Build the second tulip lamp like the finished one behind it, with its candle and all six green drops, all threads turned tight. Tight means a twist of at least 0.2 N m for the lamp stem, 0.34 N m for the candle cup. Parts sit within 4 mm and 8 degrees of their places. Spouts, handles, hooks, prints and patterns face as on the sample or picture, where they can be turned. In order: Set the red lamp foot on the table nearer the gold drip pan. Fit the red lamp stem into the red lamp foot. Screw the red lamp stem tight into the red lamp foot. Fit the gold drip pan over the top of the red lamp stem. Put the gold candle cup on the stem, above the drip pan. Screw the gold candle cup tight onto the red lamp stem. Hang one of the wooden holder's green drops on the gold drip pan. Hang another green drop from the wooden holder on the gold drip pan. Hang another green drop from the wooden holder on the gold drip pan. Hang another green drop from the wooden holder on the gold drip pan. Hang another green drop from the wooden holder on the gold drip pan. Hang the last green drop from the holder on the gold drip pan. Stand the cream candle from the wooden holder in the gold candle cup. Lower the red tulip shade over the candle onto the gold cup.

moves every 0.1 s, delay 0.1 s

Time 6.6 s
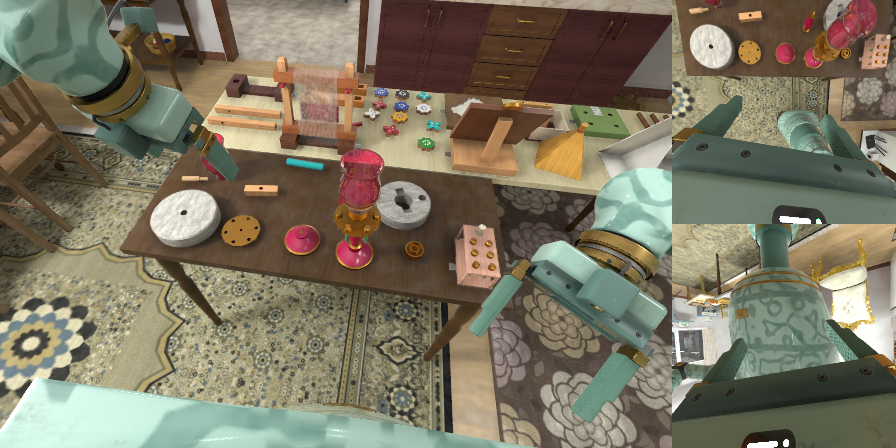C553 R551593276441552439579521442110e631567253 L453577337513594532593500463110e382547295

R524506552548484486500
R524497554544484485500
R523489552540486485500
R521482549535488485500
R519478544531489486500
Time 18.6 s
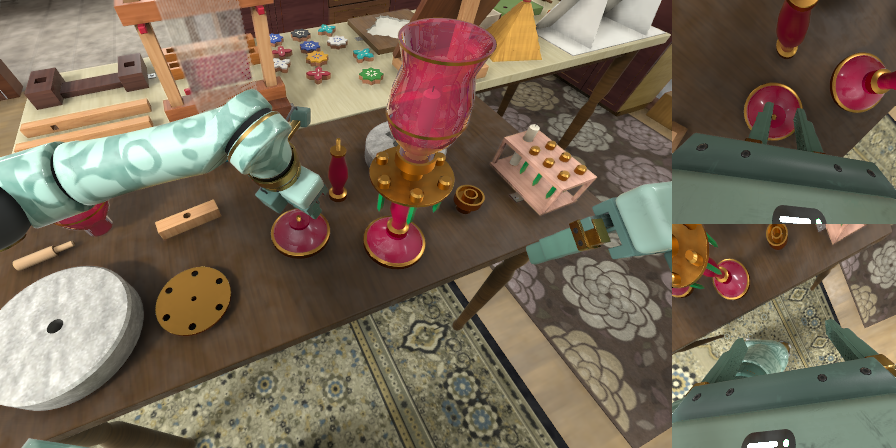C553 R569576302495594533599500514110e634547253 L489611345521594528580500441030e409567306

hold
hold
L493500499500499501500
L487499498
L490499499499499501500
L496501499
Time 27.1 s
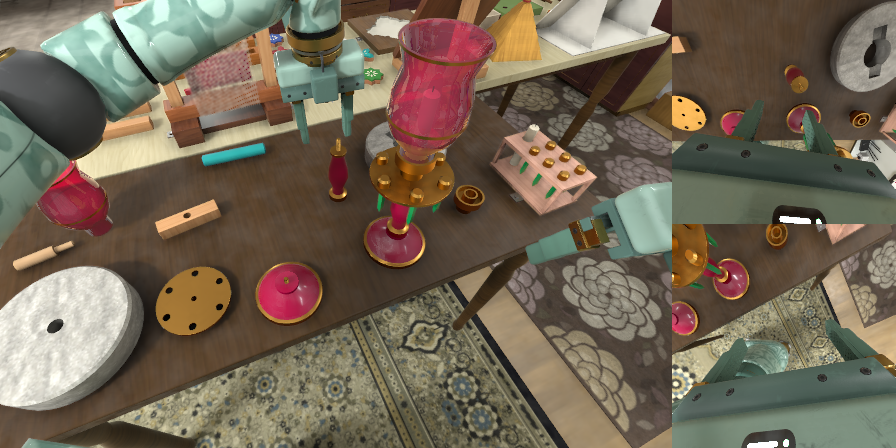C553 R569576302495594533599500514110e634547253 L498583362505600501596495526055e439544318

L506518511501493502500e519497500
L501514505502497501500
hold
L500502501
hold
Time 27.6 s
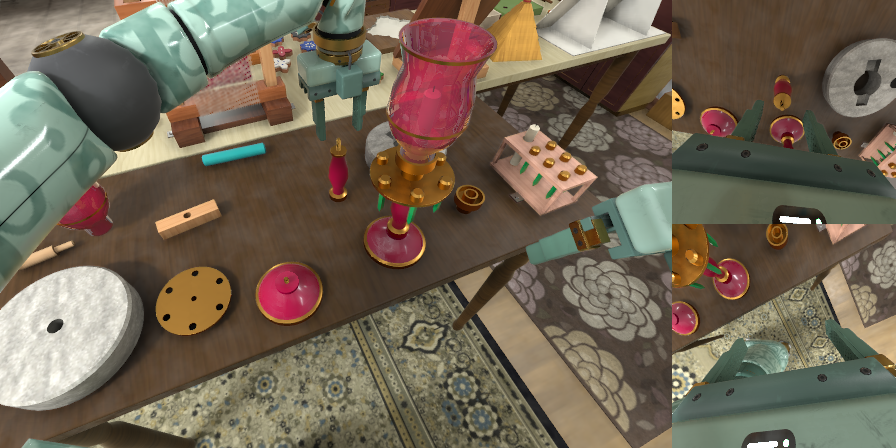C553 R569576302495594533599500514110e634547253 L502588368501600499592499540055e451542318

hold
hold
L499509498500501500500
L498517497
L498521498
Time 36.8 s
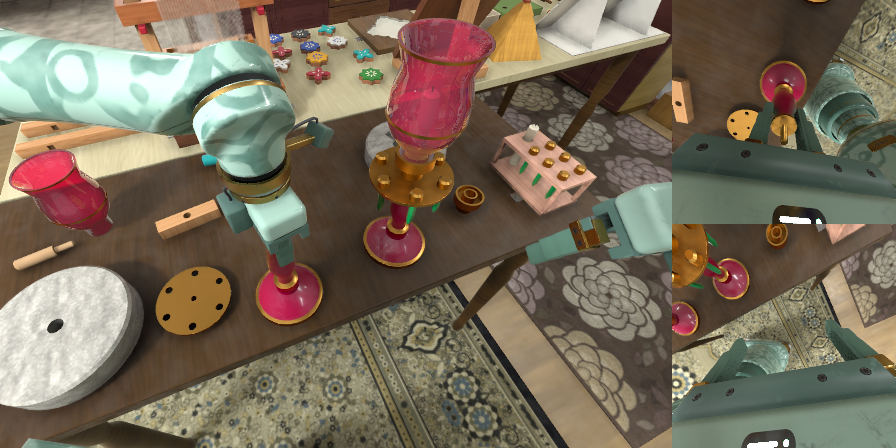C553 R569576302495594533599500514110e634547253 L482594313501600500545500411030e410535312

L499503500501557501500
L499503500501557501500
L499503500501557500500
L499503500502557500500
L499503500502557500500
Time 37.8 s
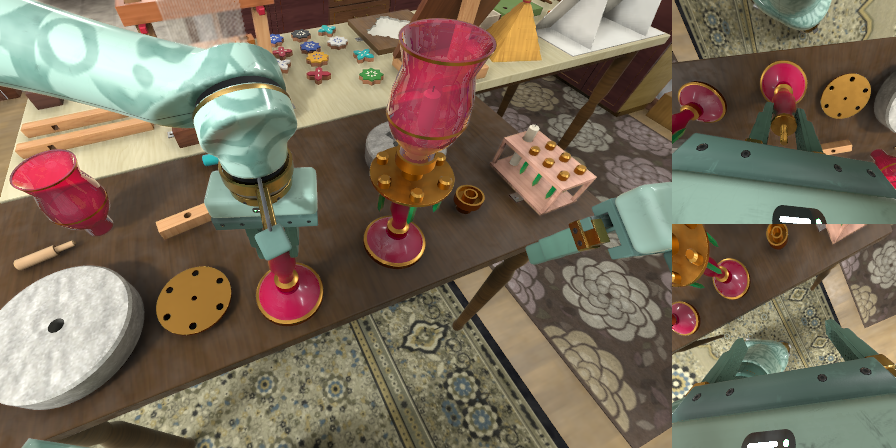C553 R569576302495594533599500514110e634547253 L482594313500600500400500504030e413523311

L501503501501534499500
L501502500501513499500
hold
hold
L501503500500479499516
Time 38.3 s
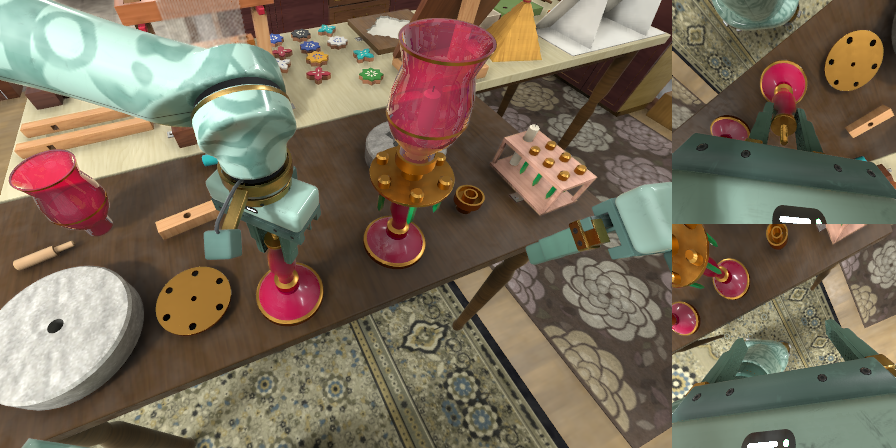C553 R569576302495594533599500514110e634547253 L482594312500600501410500543030e413520311

L501502500500456499500
L501501500501446499500
L500499500501446499500
L500500500500446499500
L500501500500445499500
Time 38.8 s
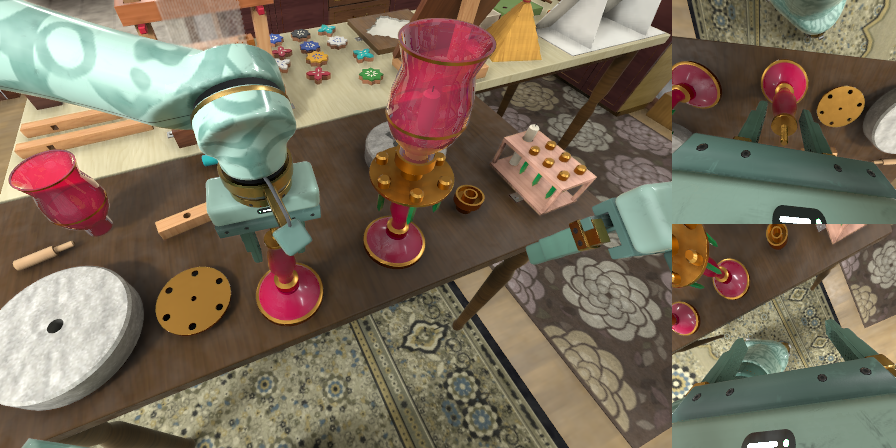C553 R569576302495594533599500514110e634547253 L482594313501600501406501465046e412524311

L501501500500446500500
L501501500500446500500
L501501500500446500500
L500501500500446499500
L500501500500446499500
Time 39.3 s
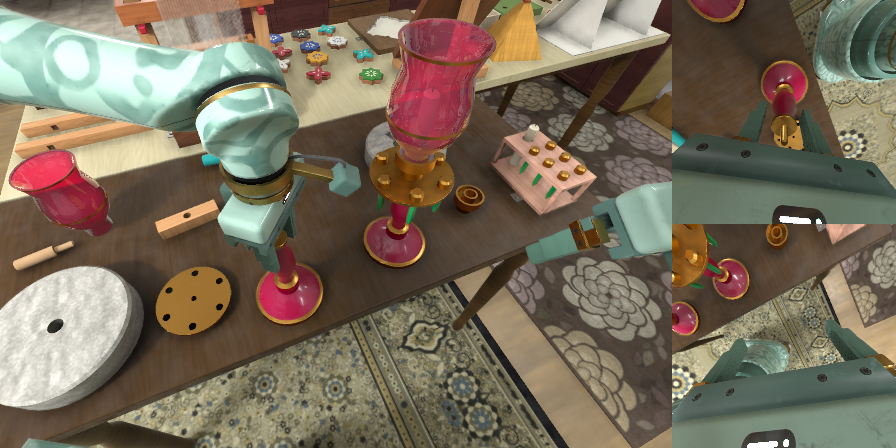C553 R569576302495594533599500514110e634547253 L483594313500600501479501402046e411529312

L500502500499446500500
L500501500500445500500
L500501500500445500500
L499501499500446499500
L499501500500446499500
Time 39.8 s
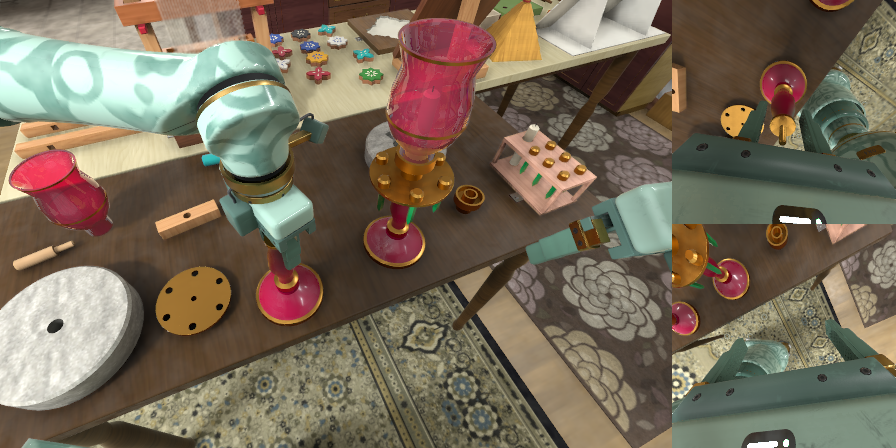C553 R569576302495594533599500514110e634547253 L483594313501600501572500430046e411536312

L500501500500446500500
L500502499500446500500
L500502499500446500500
L499501499499446500500
L499501500499446500500
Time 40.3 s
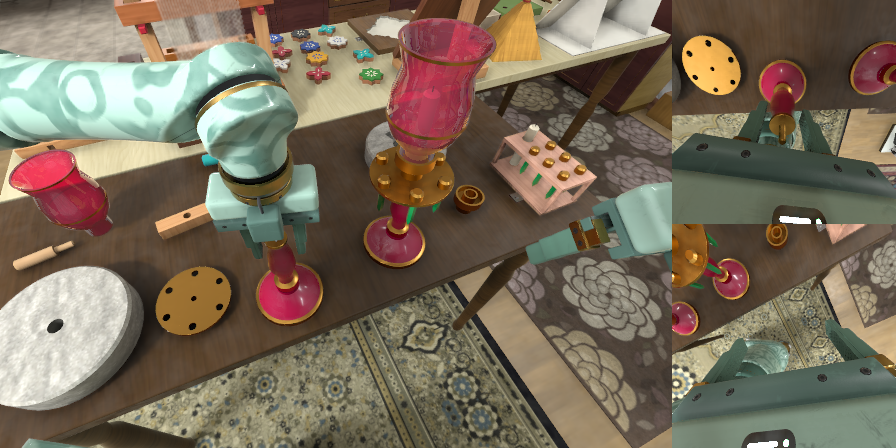C553 R569576302495594533599500514110e634547253 L482594313501600501597499522046e410543312

L500501500500446500500
L500501499500446500500
L500501499500446500500
L499502499500446500500
L500501499500446499500
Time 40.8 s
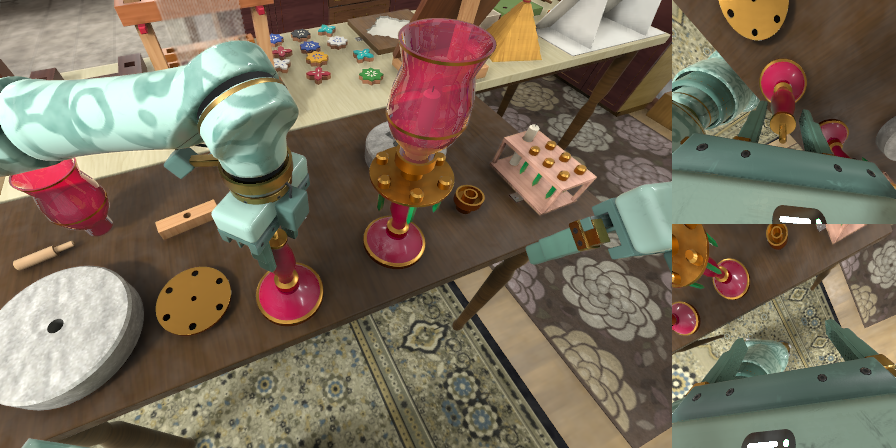C553 R569576302495594533599500514110e634547253 L482594313500600501524499597046e411552311

L500501499500446499500
L500501499499449500500
L500501499499468500500
L500501500500488500500
hold
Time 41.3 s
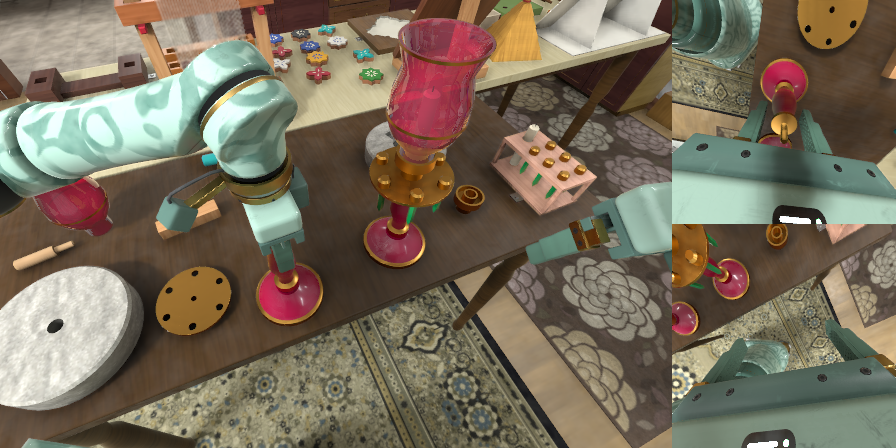C553 R569576302495594533599500514110e634547253 L482594313501600501457500590046e412558311

hold
L500501500500524500460
L500501500500547500460
L500502500501556500463
L500502499501556500500
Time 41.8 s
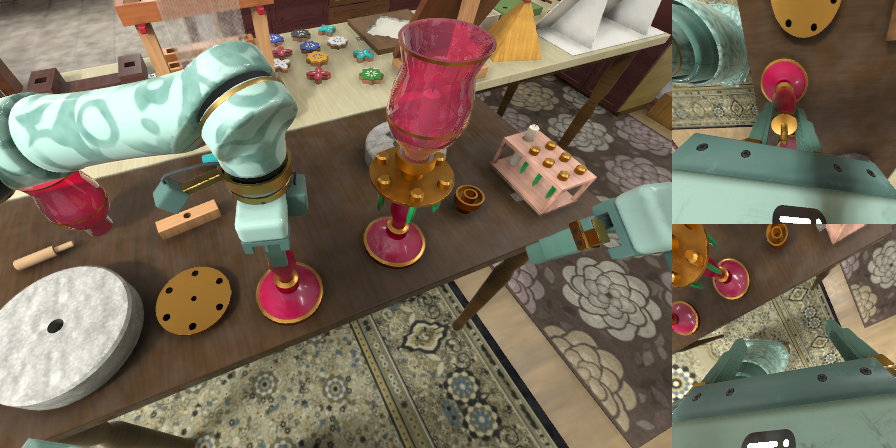C553 R569576302495594533599500514110e634547253 L482594313501600501509499600030e411553311

L500503500501557501500e499485502
L500503500501557501500
L500503500501556500500
L500504501501556500500
L501504501501557500500
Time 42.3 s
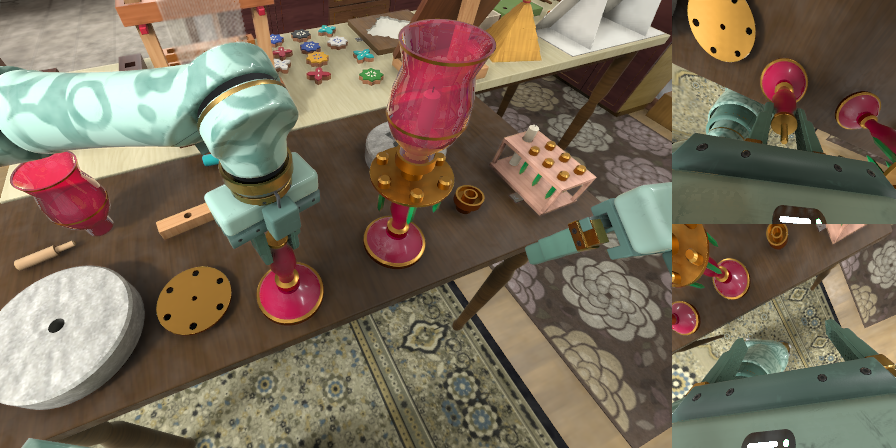C553 R569577302495594533599500514110e634547253 L482594313501600500586499552030e410547312

L501504501502557500500
L501504501502556500500
L501504501501556500500
L501503500501556500500
L501503500501557500500
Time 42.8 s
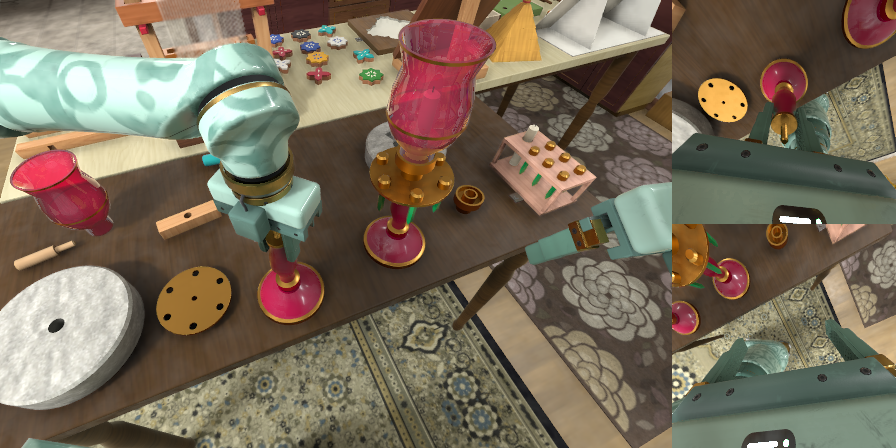C553 R569577302495594533599500514110e634547253 L483594313500600500588500452030e410539313

L501503500501557500500
L501503500501556500500
L501503499501556500500
L501503499501557500500
L501503499501557500500
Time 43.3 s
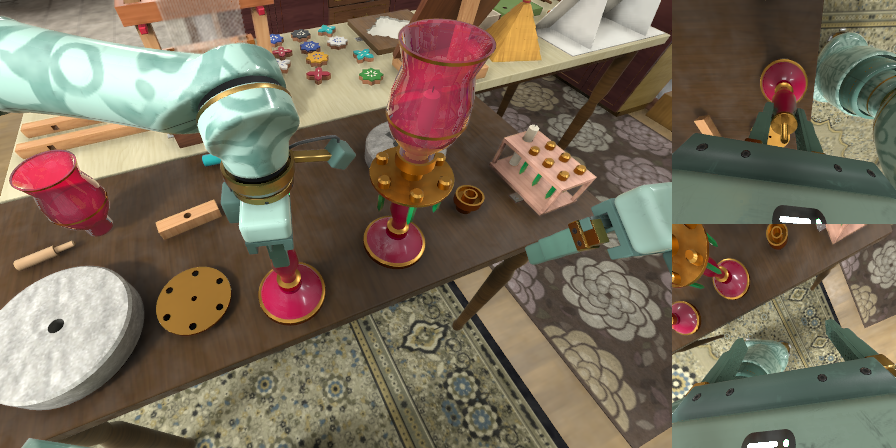C553 R569577302495594533599500514110e634547253 L483594313501600500503500400030e411532312

L500503499501557500500
L500503499501556500500
L500503499501556500500
L499503499501557500500
L499503499501557500500
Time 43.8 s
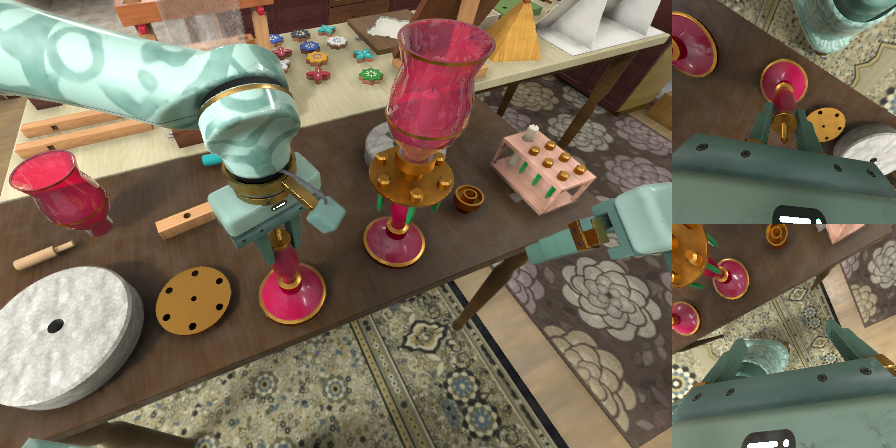C553 R569577302495594533599500514110e634547253 L483594313501600500415501447030e412526312

L499503499501556500500
L499503499501556500500
L499503499501557500500
L499503499501553500500
L499503500501533500500
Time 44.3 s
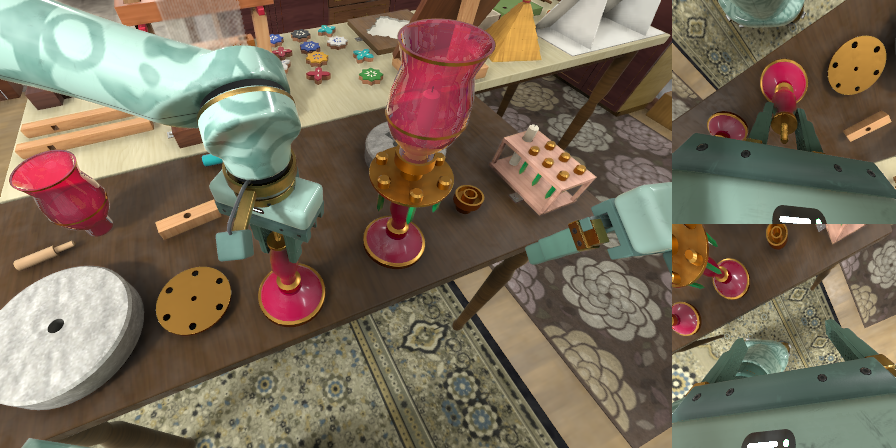C553 R569577302495594533599500514110e634547253 L483594313500600501411500546030e414520311

L499503500500512500500
hold
L498503500500500500500
hold
L499503500500496500516
L499502500500476500500
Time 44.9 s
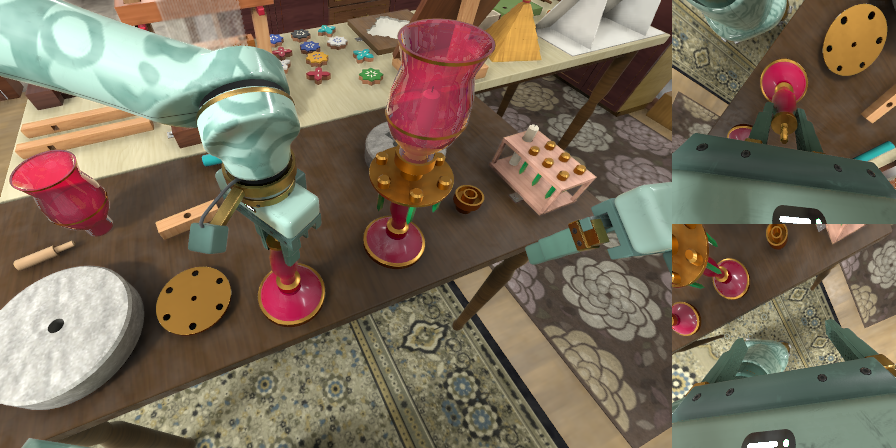C553 R569577302495594533599500514110e634547253 L483594313500600501422500563030e414519311

L500501500500455499500
L500500499500446499500
L500499499500444500500
L500500499500444500500
L501501499500444500500
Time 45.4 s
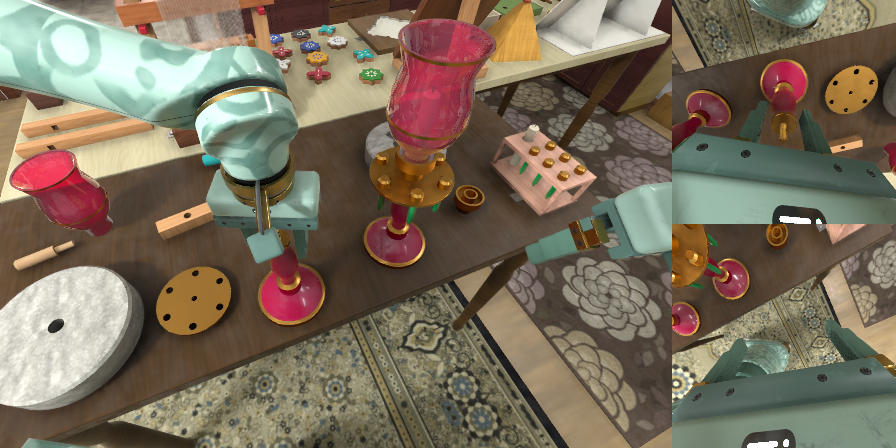C553 R569577302495594533599500514110e634547253 L483594313501600501400501493046e413523311

L500501499500443500500
L500501500500443500500
L500501500500444499500
L500501500500444499500
L500501499500444500500
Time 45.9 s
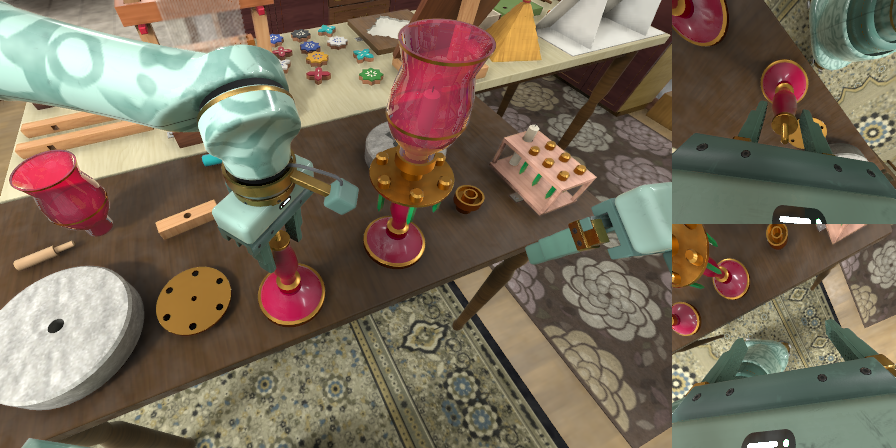C553 R569577302495594533599500514110e634547253 L483594313501600501455501411046e412528312

L500501499500444500500
L500501499500444500500
L500501500500444500500
L500501500500444500500
L500502500500443499500
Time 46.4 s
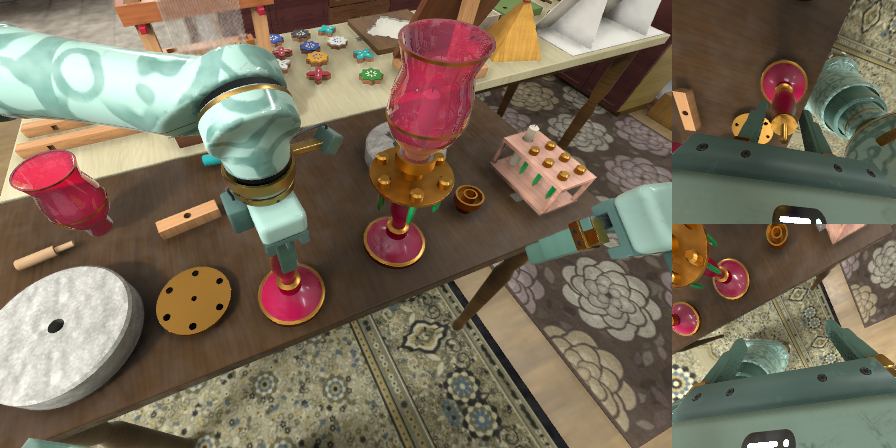C553 R569577302495594533599500514110e634547253 L483594313501600501554500416046e411535313

L499502500500443499500
L499501499500444500500
L499501499500444500500
L500501499500444500500
L500501500499444500500
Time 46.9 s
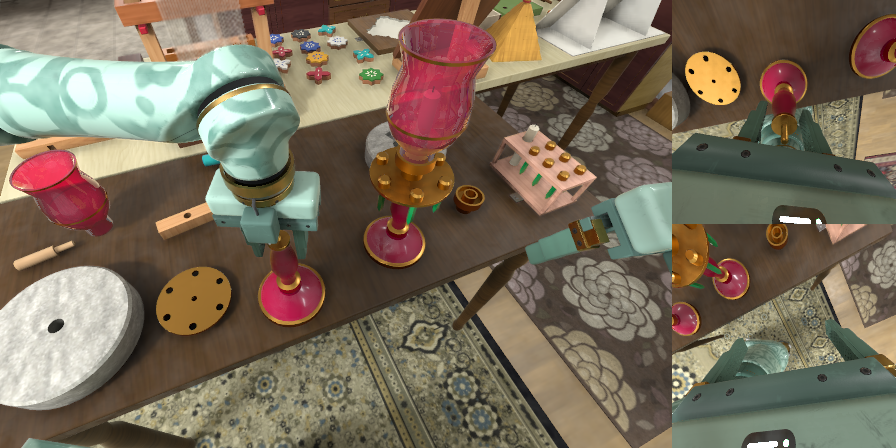C553 R569577302495594533599500514110e634547253 L483594313501600501600499504046e410542312

L500501500499444500500
L500501499500444500500
L500501499500444500500
L500502499500444499500
L499502500500444500500
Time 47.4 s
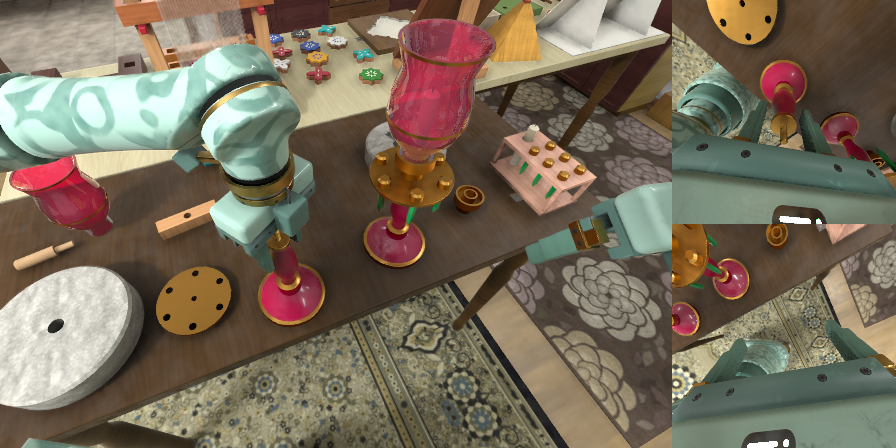C553 R569577302495594533599500514110e634547253 L483594313501600501547499588046e411550312

L499501499500444500500
L500501499500447500500
L500501499500467500500
L500501500500488500500
L500501500
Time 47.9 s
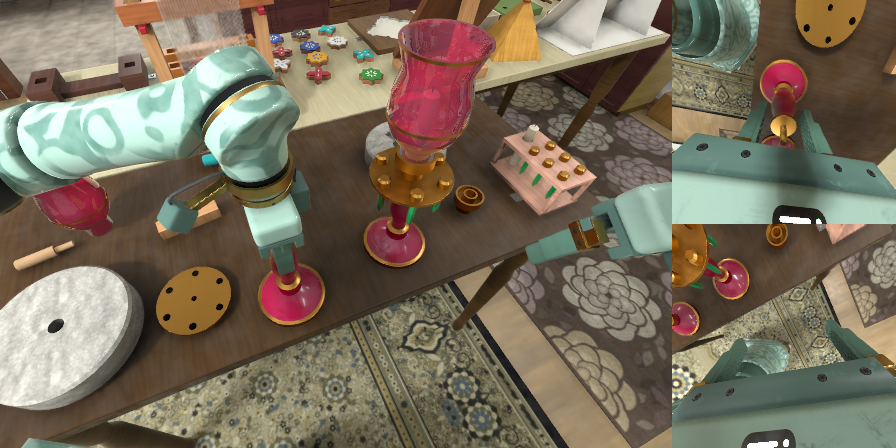C553 R569577302495594533599500514110e634547253 L482595312500600501460499591046e412558311

hold
L500501499500504500460
L500501500500523500460
L500501500500544500470
L500502500500555500500
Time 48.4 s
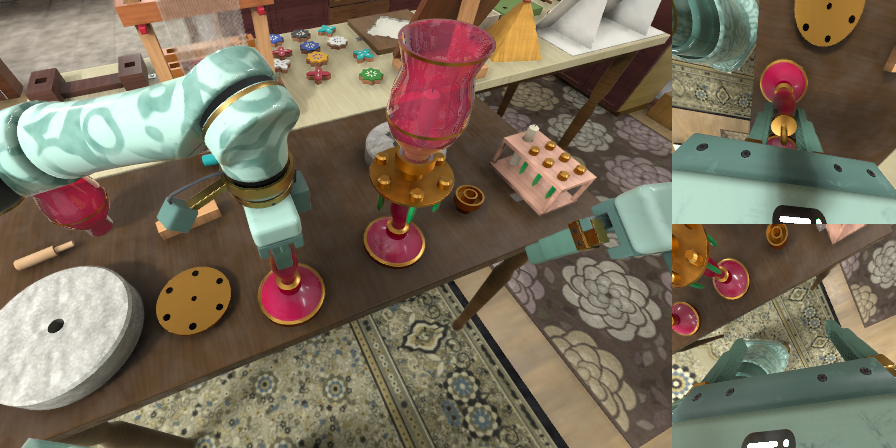C553 R569577302495594533599500514110e634547253 L483595313501600501471499596030e412557311

L500502500500557501500
L500503500501556501500
L500503500501556501500
L500504500501556501500
L500504500501557500500
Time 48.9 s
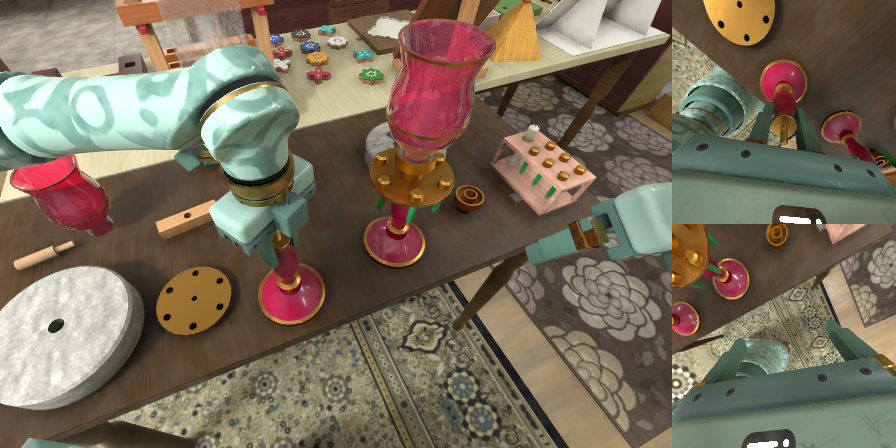C553 R569577302495594533599500514110e634547253 L483595313501600500566499575030e411548312

L500504500501557500500
L500504499501556500500
L500504499501556500500
L500504499501557500500
L500503499501557500500
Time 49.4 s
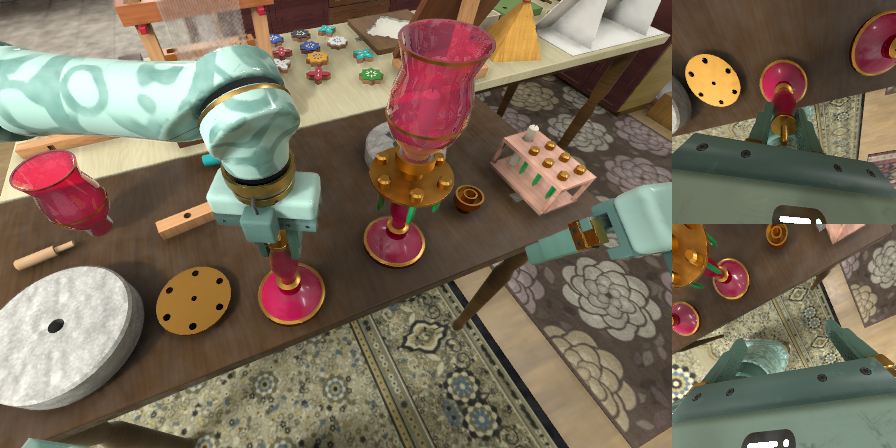C553 R569577302495594533599500514110e634547253 L483595313501600500598499481030e411540312

L500503499501556500500
L500503499501556500500
L500503499501557500500
L500503499501557500500
L500503499501556500500
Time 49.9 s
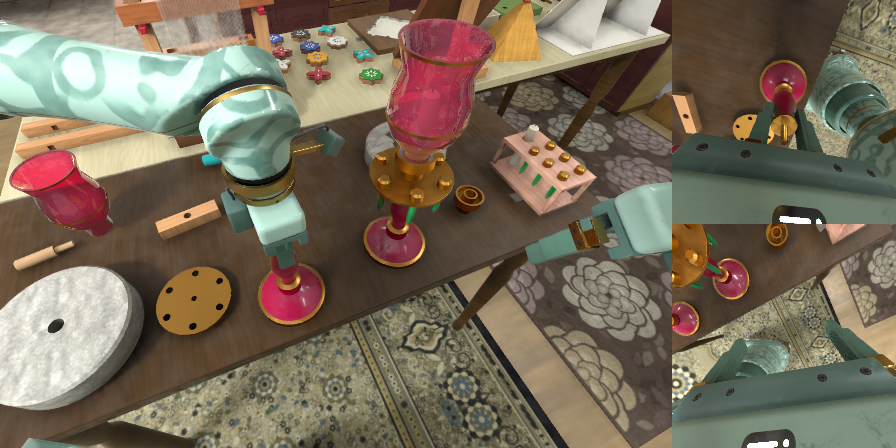C553 R569577302495594533599500514110e634547253 L483595313501600500533500405030e411532312

L501503499501556500500
L501503499501557500500
L500503499501557500500
L500503499501556500500
L500503499501556499500
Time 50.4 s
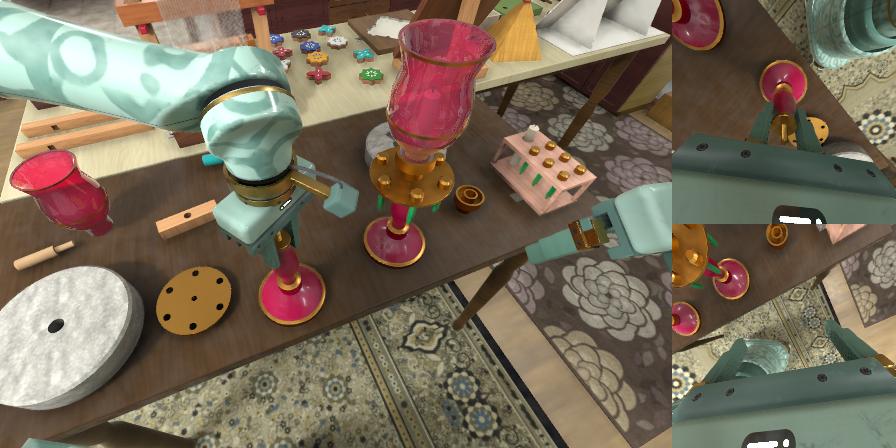C553 R569577302495594533599500514110e634547253 L483595312500600500435500424030e413526312

L500503500501557499500
L500503500501557499500
L500503500501557499500
L500503500501557499500
L501503500501553499500
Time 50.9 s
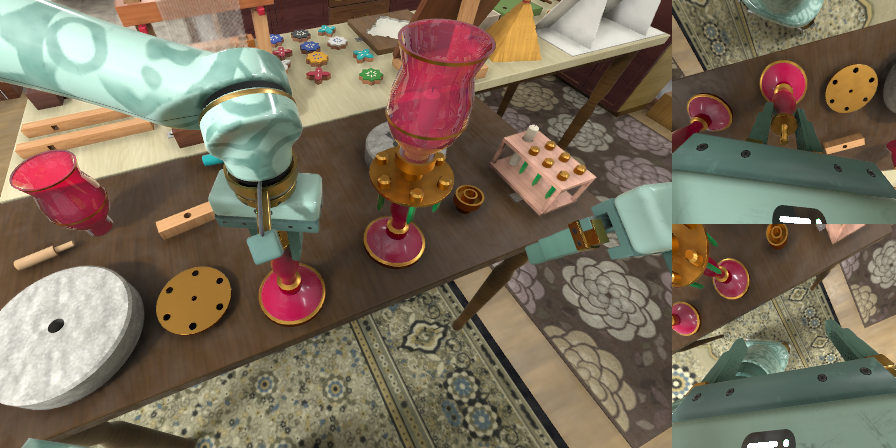C553 R569577302495594533599500514110e634547253 L483595312500600500402500518030e414521312

L501503500501533499500
L501503500500512499500
L501503499500502499500
hold
L501503499500496499516
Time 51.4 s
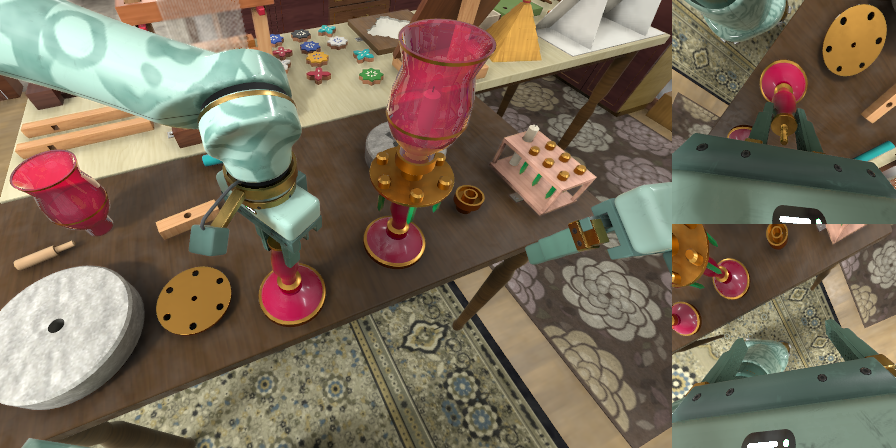C553 R569577302495594533599500514110e634547253 L483595312500600501423499563030e415518311

L501502500500477499500
L501501500500456499500
L500500500500445499500
L500500499500444499500
L500500499500444500500
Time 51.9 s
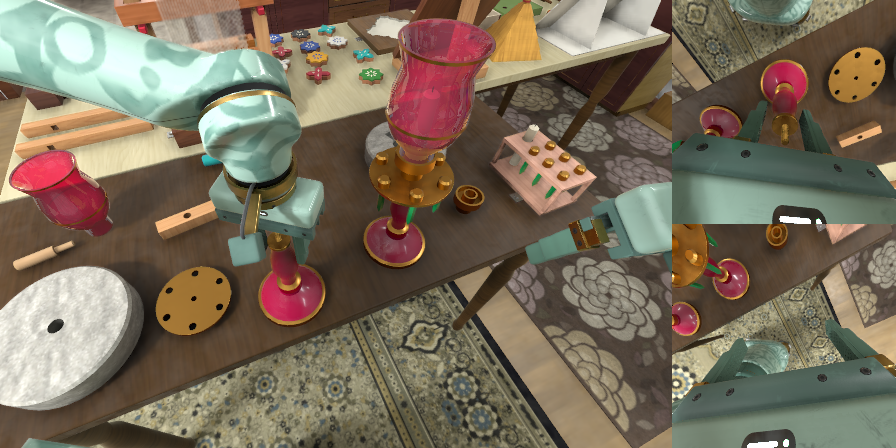C553 R569577302495594533599500514110e634547253 L484595312501600501401501515046e414521311

L501500499500444500500
L501501500500444500500
L500501500500444499500
L500501500500444499500
L500501500500444500500
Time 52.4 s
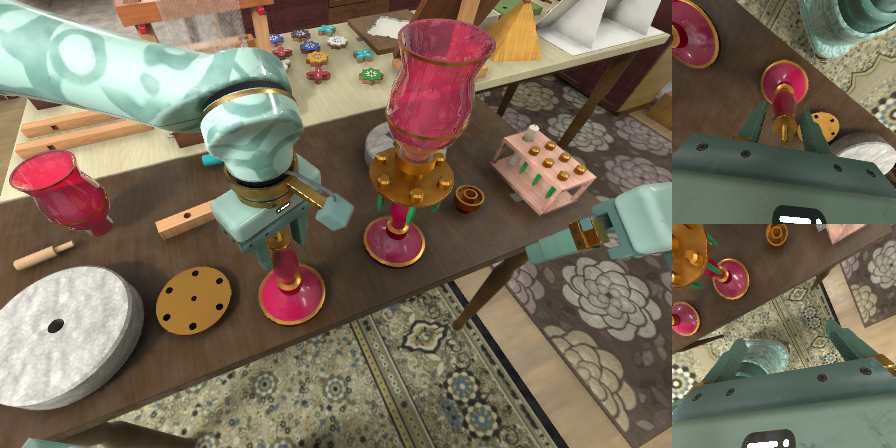C553 R569577302495594533599500514110e634547253 L484594312501600501445501417046e412528312

L501501500500444500500
L501502499500444500500
L500501499500444499500
L499501500500444499500
L499501500500444500500
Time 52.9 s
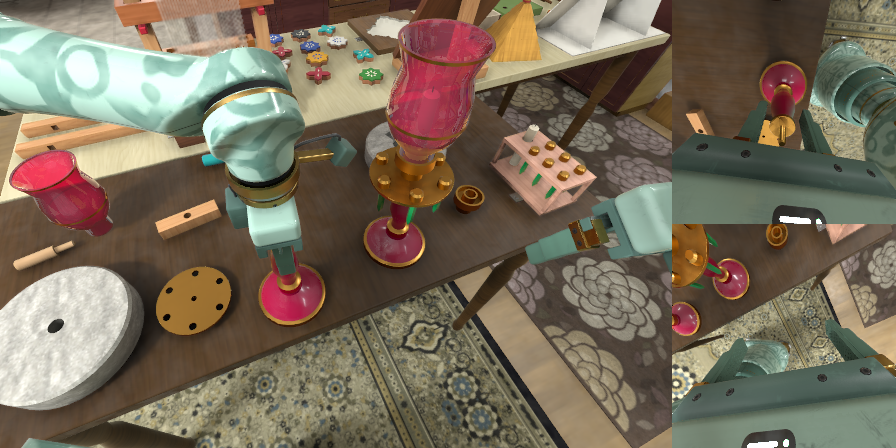C553 R569577302495594533599500514110e634547253 L484594312501600501534501406046e412533313

L500502500500444500500
L500501500500444500500
L499501499500444500500
L499501499500444500500
L500502499500444499500
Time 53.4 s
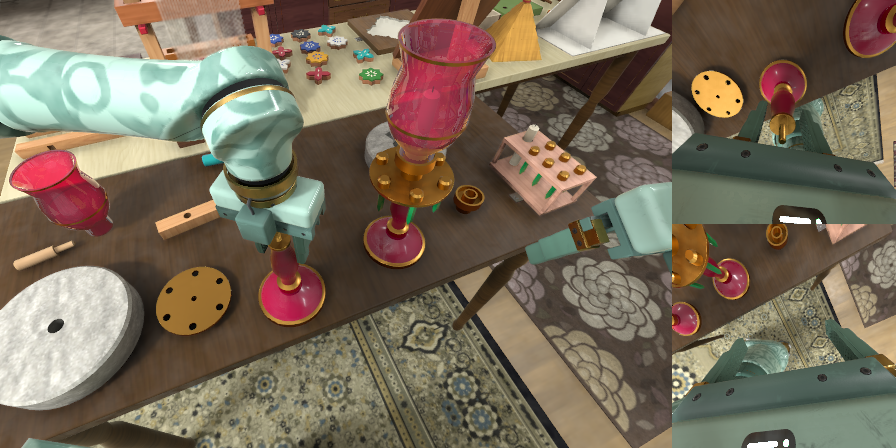C553 R569577302495594533599500514110e634547253 L483595313500600501600500491046e411541313

L500501500500444499500
L499501500500444500500
L499501500499444500500
L500502499499444500500
L500502499500444500500
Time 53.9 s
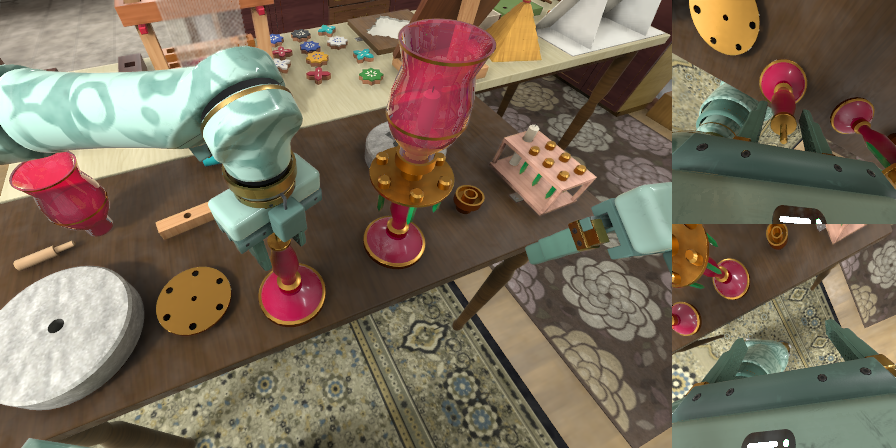C553 R569577302495594533599500514110e634547253 L483595313501600501566499575046e411548312

L500501499500444500500
L500501499500444499500
L500501499500448499500
L500501499500467500500
L500501500500487500500
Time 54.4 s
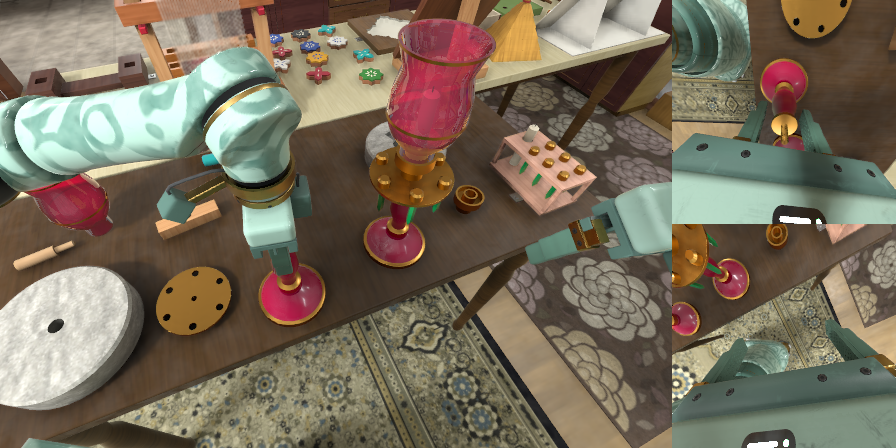C553 R569577302495594533599500514110e634547253 L483595312501600501471499596046e412557311

hold
hold
L500501499500523500460
L500501499500545501460
L500501500500554501463
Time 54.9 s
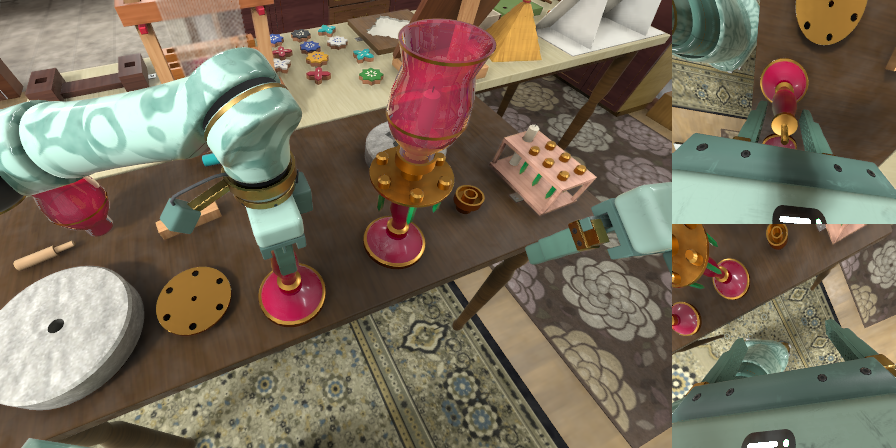C553 R569577302495594533599500514110e634547253 L483595312501600501472499596037e412556311

L500502500501555500500
L500503500501555500500
L500503500501554501500
L500504501501554501500
L500504501501555500500
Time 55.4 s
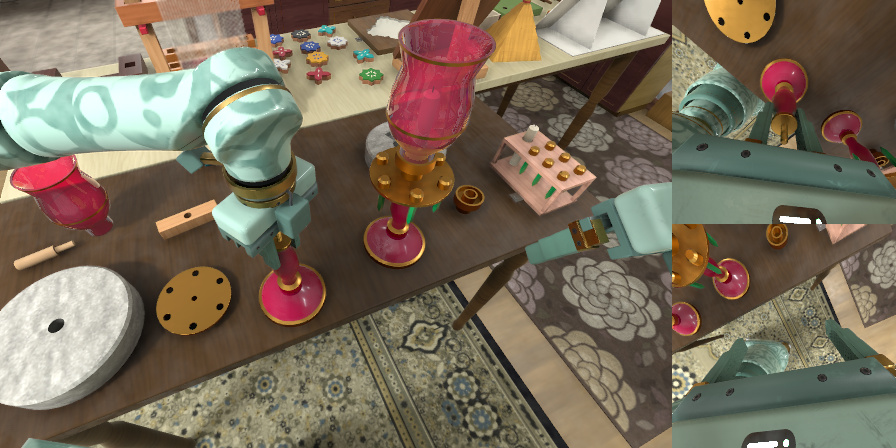C553 R569577302495594533599500514110e634547253 L483595312501600500565499576030e411548312

L500505501501555500500
L501506501501554500500
L501506501501554500500
L501507501501554500500
L501508501501555500500
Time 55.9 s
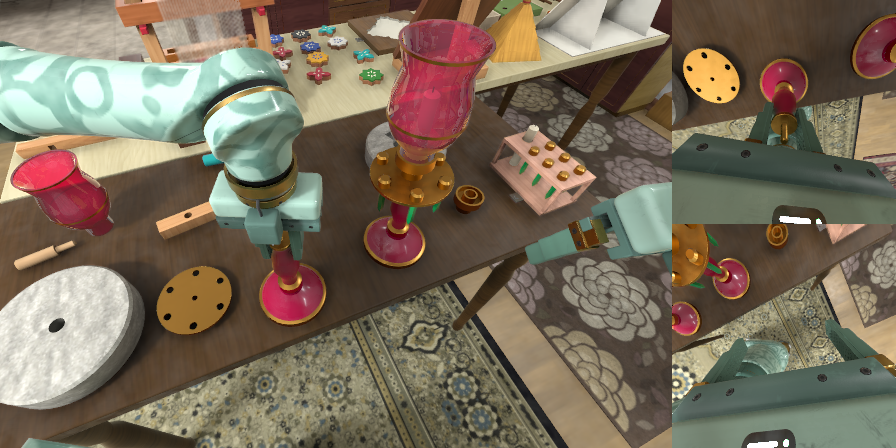C553 R569577302495594533599500514110e634547254 L483595313500600500599500486030e411540313

L502508501501555500500
L502508500501554500500
L502509500501554500500
L501509500501555500500
L501509500501555500500
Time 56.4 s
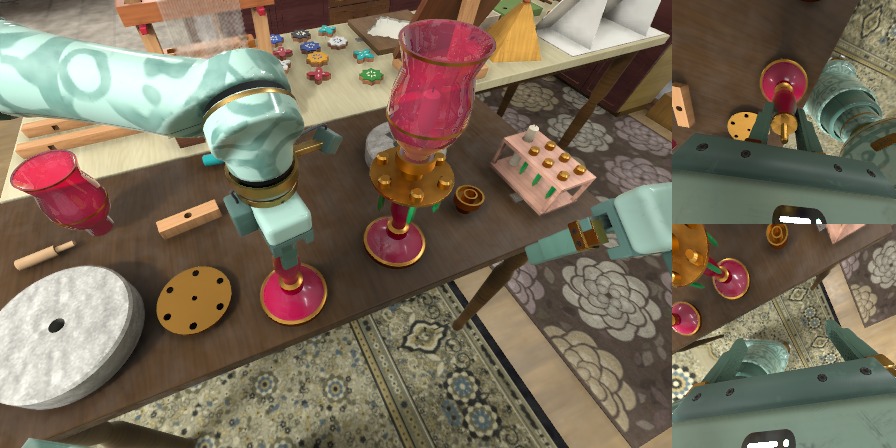C553 R569577302495594533599500514110e634547253 L484595313501600500541500409030e412533313

L501509499501555500500
L501509499501555500500
L501509499501554500500
L501509499501554500500
L501508498501555500500
